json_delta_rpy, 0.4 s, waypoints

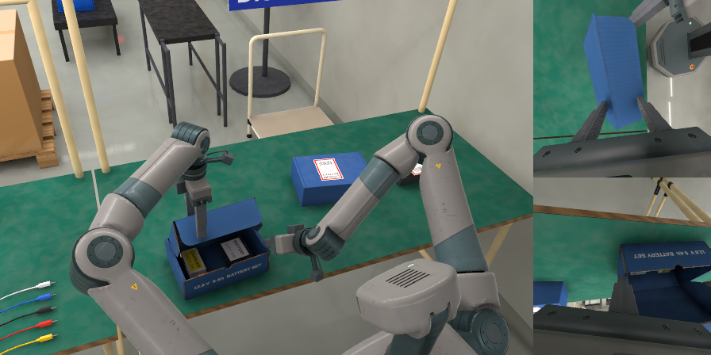R 579 -46 98, 73 13 -67, 6 97 25, 0. L 635 145 214, 0 0 -100, -100 7 0, 70. Base. Camera -181 427 1077, 66 -39 -64, -48 -88 4

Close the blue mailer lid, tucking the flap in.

{"right": {"position": {"x": 0.1, "y": 2.0, "z": -8.2}, "rotation": {"roll": -0.3, "pitch": 1.2, "yaw": 0.3}}, "left": {"position": {"x": -6.6, "y": -0.8, "z": -51.8}, "rotation": {"roll": -1.0, "pitch": -9.6, "yaw": 1.3}, "grip": 0.53}, "base": {"forward": 0.1, "left": 0.1, "turn_left": 0.0}}
